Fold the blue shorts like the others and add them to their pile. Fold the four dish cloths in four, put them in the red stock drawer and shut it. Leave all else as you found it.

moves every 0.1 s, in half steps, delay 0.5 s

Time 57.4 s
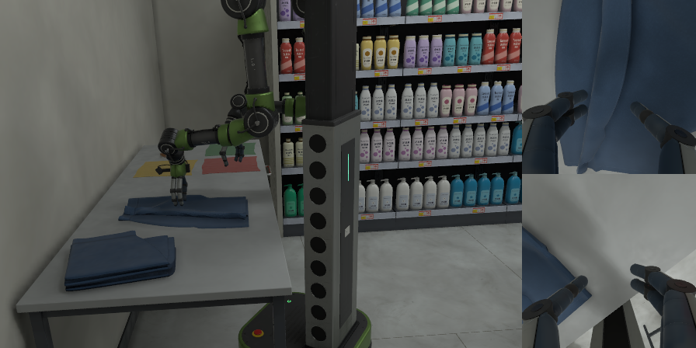C518 R463635719500600500559500580059t500461645i512538646m488538646e559575719 L419654655503598482510518598059t500539645i512462647m488462647e496576625

L498508488
L499502484
L499500477
L499498471
L497498465
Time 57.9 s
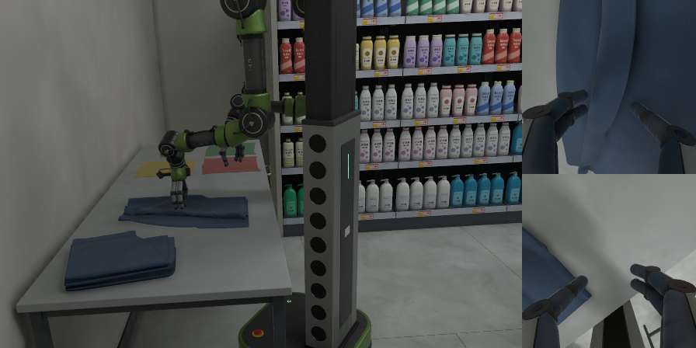C518 R463635719500600500559500580059t500461645i512538646m488538646e559575719 L419658654504597474510525596059t500539645i512462647m488462647e494576626

L495496460
L494494456
L494488456
L494480456500500500500
L496476455
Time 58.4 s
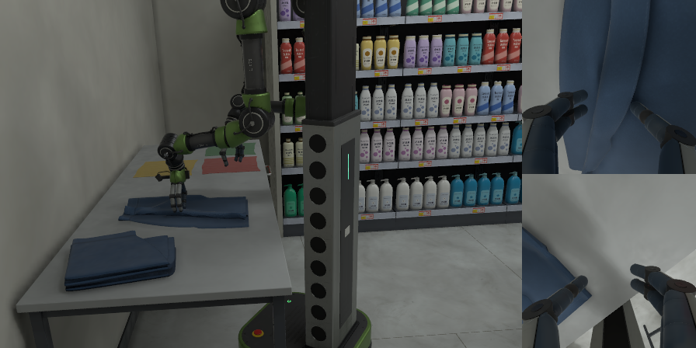C518 R463635719500600500559500580059t500461645i512538646m488538646e559575719 L418659650504597474510525596059t500539645i512462647m488462647e494576626

L495478453
L495486453
L494492451
L494498451
L494502451
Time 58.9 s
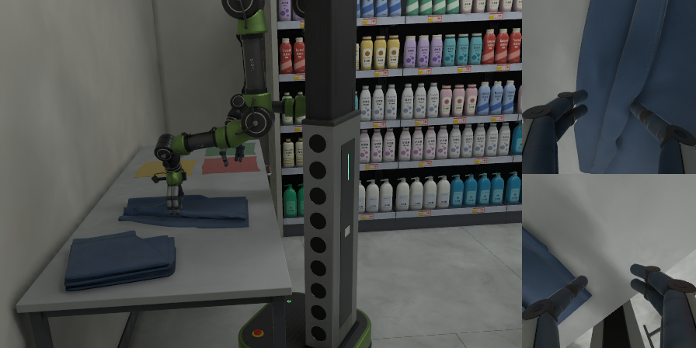C518 R463635719500600500559500580059t500461645i512538646m488538646e559575719 L416657641503597475510525596059t500539645i512462647m488462647e495576627

L494504449
L494504449
L494504449
L494504451
L493504454
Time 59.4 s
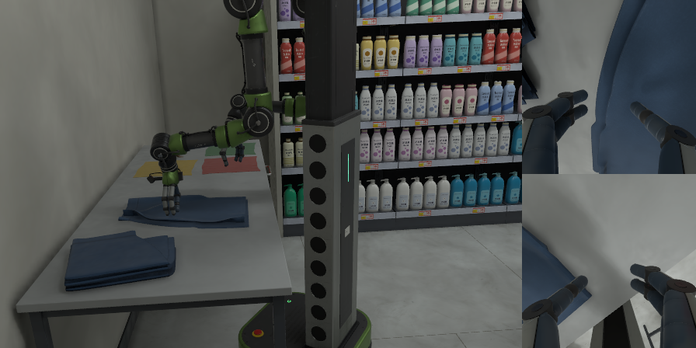C518 R463635719500600500559500580059t500461645i512538646m488538646e559575719 L415655632504597475510525596059t500539645i512462647m488462647e495576628

L494504458
L496504463
L497504472
L499502477
L499502484
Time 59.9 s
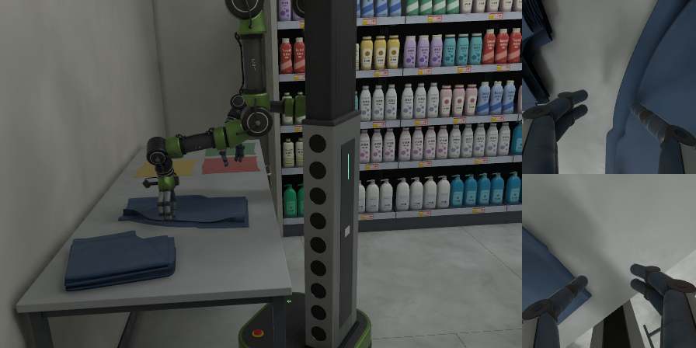C518 R463635719500600500559500580059t500461645i512538646m488538646e559575719 L413656621504597475510525596059t500539645i512462647m488462647e492576628

hold
hold
hold
L502498499
hold
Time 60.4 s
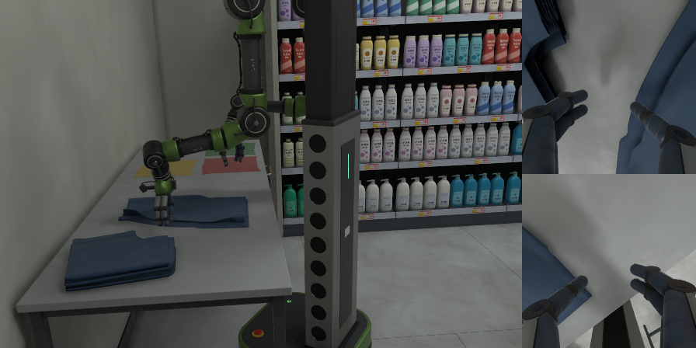C518 R463635719500600500559500580059t500461645i512538646m488538646e559575719 L412657615504597475510525596059t500539645i512462647m488462647e490576628

hold
R498500507500504500500
R491500516500508500500 L503496501
R482502529501512497500 L501492502502500499500
R475502540501516497500 L501490504
R469502553501522497500 L499488504
R463502565501526497500 L499486504503500501500
R457500580503530497500 L500484506
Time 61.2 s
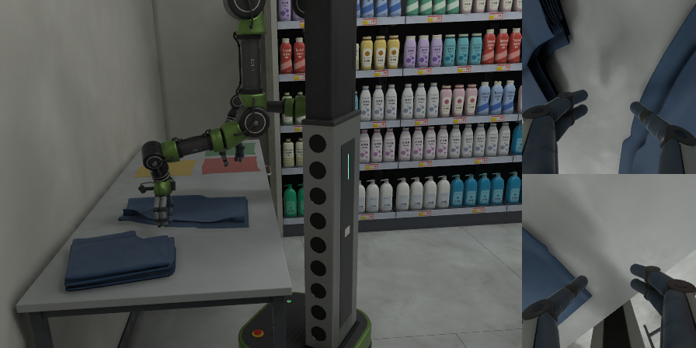C518 R463635720500600500561500579059t500461645i512538646m488538646e559575719 L412657614504597474510525596059t500539645i512462647m488462647e490576628

R455500593503534495500 L500482506504500501500
R456498601503536495500 L498480507
R460496606503538497500 L498480507504502501500
R465494609503538497500 L498480507
R470490611503536497500t500501500i500499500m500499500 L501480508504502501500
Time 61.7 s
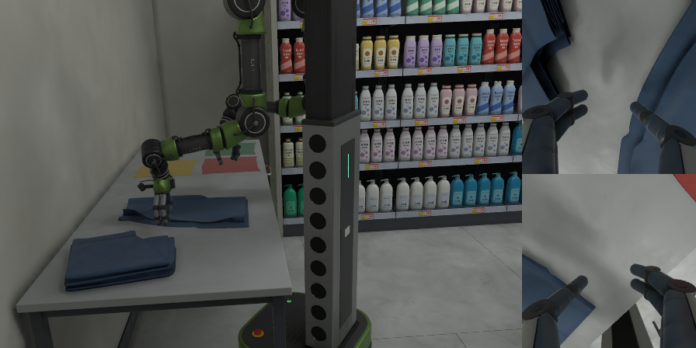C518 R456636731502600501572498569059t500461645i512538646m488538646e551576720 L412655615503597476510524597059t500539645i512462647m488462647e490576628

R474488612503536497500 L501478508
R479486613503536497500 L501478508i500501500
R483486613503536497500 L500480506504500499500
R489484613503534497500 L500480506
R494484614501534497500 L500480506504502501500
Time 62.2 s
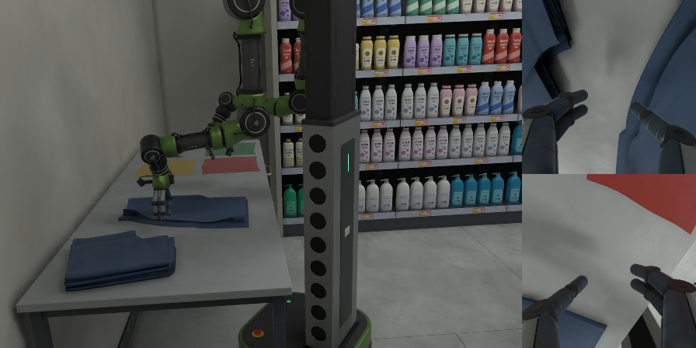C518 R447635753506600501588494548059t500461645i512538646m488538646e538576725 L411651617503598478511521597059t500539645i512462647m488462647e490576628

R498482614501534497500 L500478506
R503480615501534497500 L501478508504502501500
R506476614501534497500 L501478508t500499500i500501500m500501500
R513476614503534497500 L503480508504502499500
R517474613501534497500 L502480506
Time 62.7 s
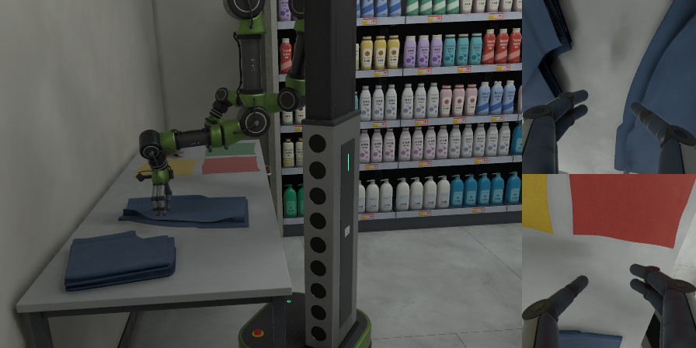C518 R443633776509600500597492525058t500462645i512537646m488537646e528574733 L411647618503598481512519598059t500539645i512463647m488462647e491576628

R522474611501532497500 L500480506503502501500
R526472609502532499500t500501500 L500480506503502501500
R530472608502532499500 L502480506504502501500
R534470607502532499500 L502478506
R537470606502532499500 L502478506504502501500
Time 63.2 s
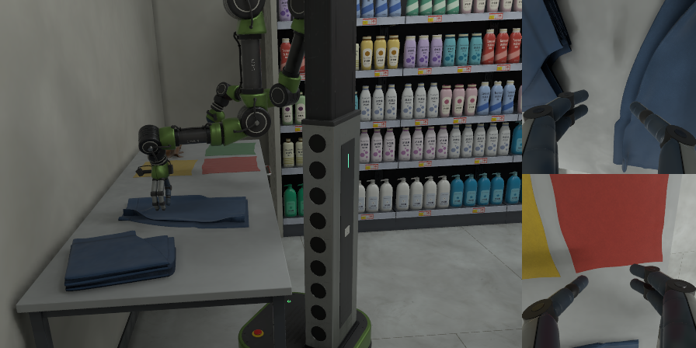C518 R444629800510599498599490501058t500462645i512537646m488537646e521570744 L410643620503598483513517598058t500538645i512463647m488463647e491576628

R541468602501530497500 L502480506
R544468601501530497500 L502480506503502501500
R548466600502530499500 L504480505502502499500
R552466599502530499500i500499500m500499500 L504480505504502499500
R555464595502530499500 L504480505t500499500i500501500m500501500
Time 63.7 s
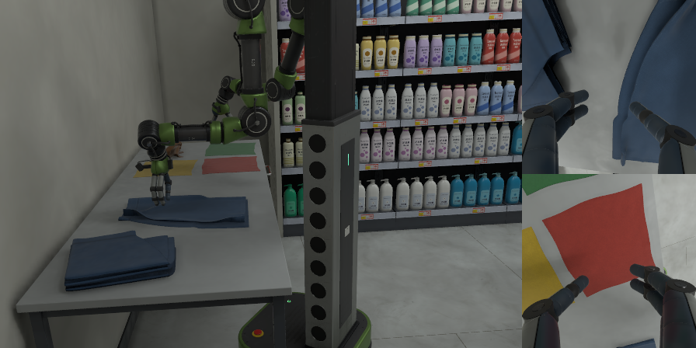C518 R450623822510599496597489478057t500463645i512537646m488537646e518565755 L410639621502599485514514598058t500538645i512463647m488463647e491576629

R558462592502530499500 L502480506503502501500
R562462591502530499500 L504480505503504501500
R565462588502530499500 L504480505
R569462587502528499500t500501500 L504478505504502499500
R572460583502528499500 L504480505504502499500
